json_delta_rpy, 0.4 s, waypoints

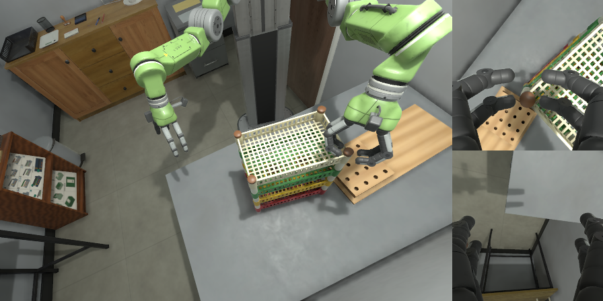R 469 -455 232, 25 -16 -96, 85 51 13, 126, tips 18 -74 147, 18 74 147, -18 74 147, -18 -74 147. L 707 25 334, 36 -29 -88, -63 -78 0, 29, tips 18 22 130, 18 -22 130, -18 -22 131, -18 23 130. Base. Camera 903 -206 807, -51 -9 -86, 13 97 -18

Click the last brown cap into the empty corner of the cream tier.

{"right": {"position": {"x": 0.1, "y": 0.0, "z": -0.1}, "rotation": {"roll": 0.0, "pitch": -0.1, "yaw": 0.0}, "index": {"index_x": 0.0, "index_y": -0.1, "index_z": 0.0}, "middle": {"middle_x": 0.0, "middle_y": -0.1, "middle_z": 0.0}}, "left": {"position": {"x": 0.1, "y": -0.3, "z": 3.0}, "thumb": {"thumb_x": 0.0, "thumb_y": -0.1, "thumb_z": 0.0}, "index": {"index_x": 0.0, "index_y": -0.1, "index_z": -0.3}, "middle": {"middle_x": 0.0, "middle_y": -0.7, "middle_z": -0.3}, "ring": {"ring_x": 0.0, "ring_y": 0.5, "ring_z": 0.3}}, "base": {"forward": 0.0, "left": -0.1, "turn_left": 0.0}}
